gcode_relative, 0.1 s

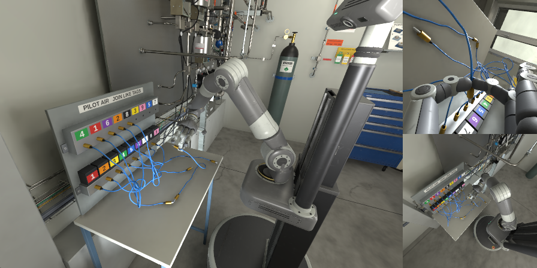R 506 70 867, -10 81 -57, -32 52 79, 0, tips 0 -9 157, 30 103 174, 0 13 159, -30 94 176. Camera 97 750 1353, 36 -82 -45, -90 -43 6

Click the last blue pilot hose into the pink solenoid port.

G91 G1 X13.3 Y-5.5 Z-3.1 A3.2 B1.5 C-4.4 S0.3
